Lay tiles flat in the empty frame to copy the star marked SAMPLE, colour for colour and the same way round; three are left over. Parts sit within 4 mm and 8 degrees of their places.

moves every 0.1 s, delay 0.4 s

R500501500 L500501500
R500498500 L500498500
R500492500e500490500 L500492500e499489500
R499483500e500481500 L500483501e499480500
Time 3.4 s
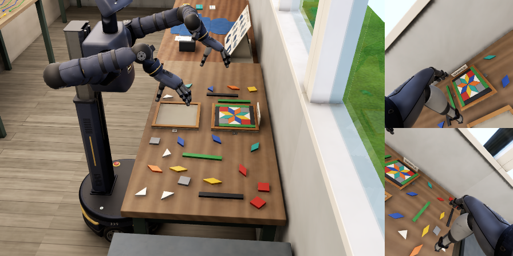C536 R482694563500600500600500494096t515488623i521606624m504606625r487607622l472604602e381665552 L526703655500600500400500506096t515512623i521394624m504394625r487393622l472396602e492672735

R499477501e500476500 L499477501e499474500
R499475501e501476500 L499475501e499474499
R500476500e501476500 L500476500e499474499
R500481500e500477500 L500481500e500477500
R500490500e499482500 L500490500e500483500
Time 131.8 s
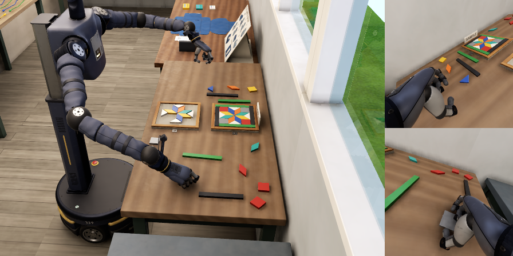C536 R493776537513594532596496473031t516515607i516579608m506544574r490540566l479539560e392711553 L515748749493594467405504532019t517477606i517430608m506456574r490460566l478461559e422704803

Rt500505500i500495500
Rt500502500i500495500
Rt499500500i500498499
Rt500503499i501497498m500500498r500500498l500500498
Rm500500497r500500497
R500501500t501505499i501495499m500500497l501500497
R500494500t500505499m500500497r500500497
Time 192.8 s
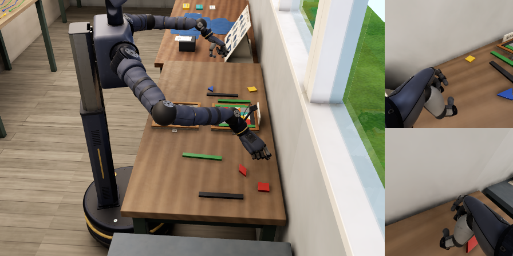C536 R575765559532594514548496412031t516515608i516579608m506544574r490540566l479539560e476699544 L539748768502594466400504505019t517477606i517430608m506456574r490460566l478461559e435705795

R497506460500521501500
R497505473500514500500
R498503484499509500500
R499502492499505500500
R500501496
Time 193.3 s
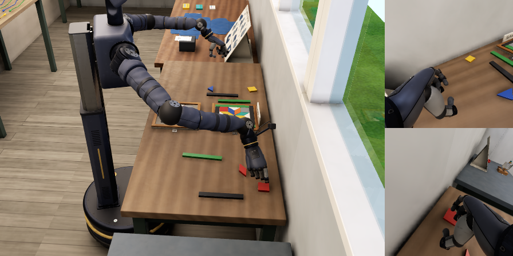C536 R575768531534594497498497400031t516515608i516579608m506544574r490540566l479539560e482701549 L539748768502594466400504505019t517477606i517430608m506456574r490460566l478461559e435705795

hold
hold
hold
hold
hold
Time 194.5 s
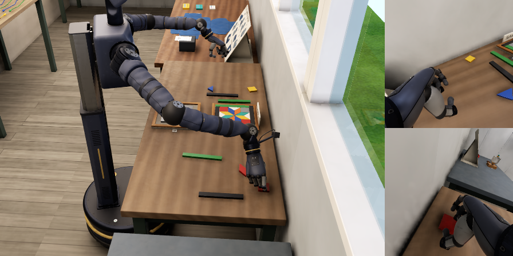C536 R574773526534594493488497401031t516515608i516579608m506544574r490540566l479539560e484704551 L539748768502594466400504505019t517477606i517430608m506456574r490460566l478461559e435705795

hold
hold
hold
Rt501504499i501495500
hold
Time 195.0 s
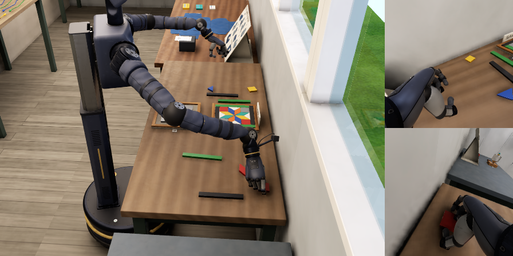C536 R574776527534594493488496401031t516515608i516579608m506544574r490540566l479539560e485706553 L539748768502594466400504505019t517477606i517430608m506456574r490460566l478461559e435705795

hold
Rt500505499i500495499
Rt500500499i500498499
Rt500502499i501496498m500500499r500500499l500500499
Rt500505499i501495498m500500497r500500497l501500497
Rt500504499i500497499
R500497500t500504499i500496499m500500497r500500497l501500497
R500490500t500505499m500500497r500500497l500500497
R500484504500499500500t500505499i501494499m500500497
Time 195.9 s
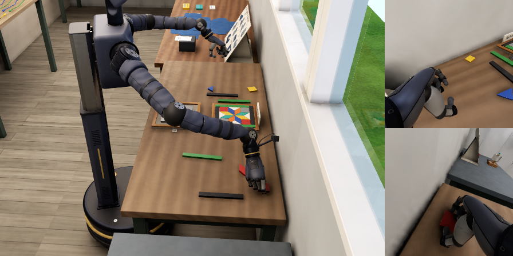C536 R574776526534594493488496401025t517519606i517573607m506544574r490540565l479539559e485706552 L539748768502594466400504505019t517477606i517430608m506456574r490460566l478461559e435705795

R500482512500495500500t500506499i501493498m500500497r500500497l500501498
R499484523500490500500
R498490537500484500500m500500497r500501497l501501498
R497496548500479500500
R495498555500475500500m500500497r500501498l500501498e489491489
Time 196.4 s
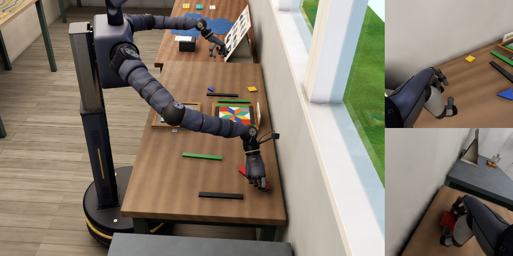C536 R574771528534594493490496401024t517520607i516573608m506544569r490540561l479539555e483703550 L539748768502594466400504505019t517477606i517430608m506456574r490460566l478461559e435705795

R493499558500473500500e490490490
R491499557501473500500
R489499555501473500500m500501498r500501499l500501499
R487500554501473500500
R486500553500473500500
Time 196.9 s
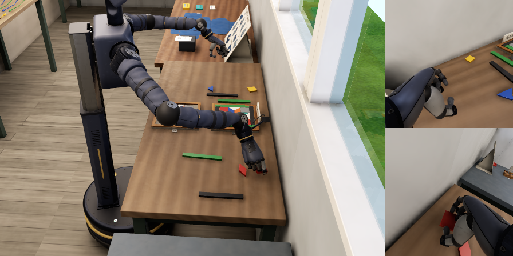C536 R572767551534594505525496403024t516520607i516573608m506544565r490541558l479541552e477699544 L539748768502594466400504505019t517477606i517430608m506456574r490460566l478461559e435705795

R484500551500473500500r499501499
R483500550501473500500
R481500549501473500500e497495497
R479501547500473500500e499494498
R477500546500474500500
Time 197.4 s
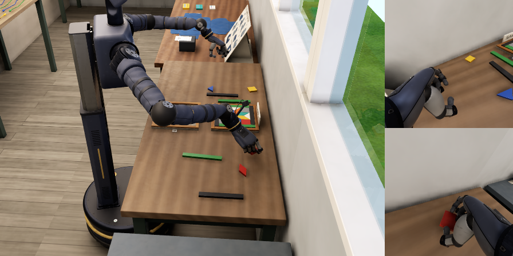C536 R565766581528594520568496427025t516520607i516573608m506545562r490542556l478542551e474698542 L539748768502594466400504505019t517477606i517430608m506456574r490460566l478461559e435705795

R475501545501473501500
R473501544501473501500
R472501542500473500500
R470501541500473500500
R468502540501473500500
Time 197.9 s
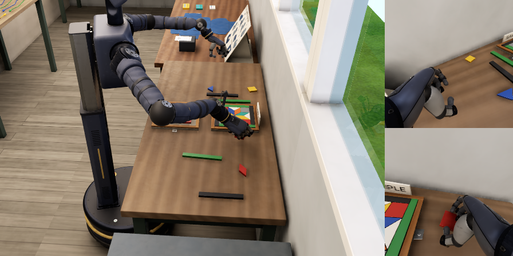C536 R554765607514594531595496468025t516520607i516573608m506545562r490542556l478542551e473697541 L539748768502594466400504505019t517477606i517430608m506456574r490460566l478461559e435705795

R466502539501474500500e506497503
R464502537500474500500
R462502536500473500500
R460503535500473501500
R458503534501473501500
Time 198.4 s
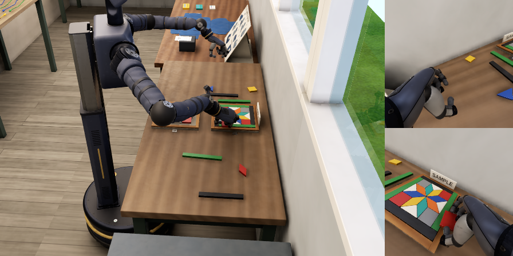C536 R537766629498594534598496517025t516520607i516573608m506545562r490542556l478542551e475698543 L539748768502594466400504505019t517477606i517430608m506456574r490460566l478461559e435705795

R456503532501473500500
R455503531500473500500e517498513
R453504530500473500500e520498516
R451504529500473500500e521499518
R448504528500474500500
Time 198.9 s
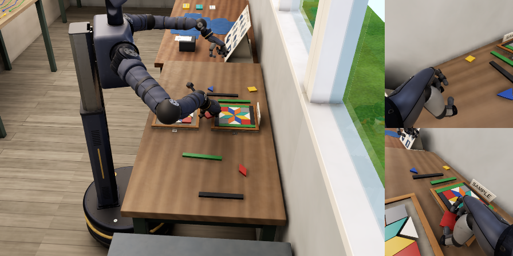C536 R515767648481594529579496562025t516520607i516573608m506545562r490542556l478542551e481699547 L539748768502594466400504505019t517477606i517430608m506456574r490460566l478461559e435705795

R446503526500474501500
R448504523500475501500
R454504519500478500500
R463503514500483500500
R474502510500488500500
